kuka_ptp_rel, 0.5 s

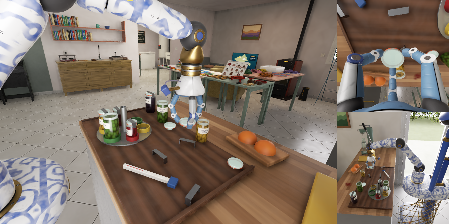R joints -5 34 -20 78 12 69 -75, 587 -69 135, 1 0 -100, 50 87 1, 48, tips 0 -32 146, 28 16 146, -28 17 147. Torso joints 570. Base. Camera 244 -432 366, 54 75 -38, 81 -58 3

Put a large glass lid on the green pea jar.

PTP_REL {A1 -11.18, A2 -13.54, A3 0.96, A4 18.08, A5 -4.47, A6 -5.34, A7 11.06}
GRIP(33.9)
